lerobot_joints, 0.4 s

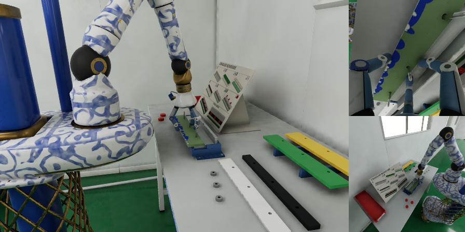R joints -32 33 -2 129 -8 14 39, 385 177 52, 9 0 -100, 100 -2 9, 59, tips 0 -45 145, 25 22 142, -25 22 142. Torso joints 576. Base. Camera 176 -765 406, 15 94 -30, 98 -17 -4
{"j1.pos": -31.8, "j2.pos": 33.0, "j3.pos": -1.6, "j4.pos": 128.8, "j5.pos": -7.7, "j6.pos": 13.6, "j7.pos": 38.8, "grip.pos": 41, "thumb_x.pos": 0.0, "thumb_y.pos": -44.8, "thumb_z.pos": 145.4, "index_x.pos": 24.7, "index_y.pos": 22.2, "index_z.pos": 141.7, "middle_x.pos": -25.4, "middle_y.pos": 22.4, "middle_z.pos": 141.9, "t1.pos": 575.6, "forward.pos": 0.0, "left.pos": 0.0, "turn_left.pos": 0.0}

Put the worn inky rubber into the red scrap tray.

{"j1.pos": -31.0, "j2.pos": 31.2, "j3.pos": -0.9, "j4.pos": 129.0, "j5.pos": -7.4, "j6.pos": 15.5, "j7.pos": 38.2, "grip.pos": 31, "thumb_x.pos": 0.0, "thumb_y.pos": -25.6, "thumb_z.pos": 140.7, "index_x.pos": 20.8, "index_y.pos": 7.0, "index_z.pos": 138.8, "middle_x.pos": -20.4, "middle_y.pos": 7.3, "middle_z.pos": 138.9, "t1.pos": 575.4, "forward.pos": 0.1, "left.pos": 0.0, "turn_left.pos": 0.0}
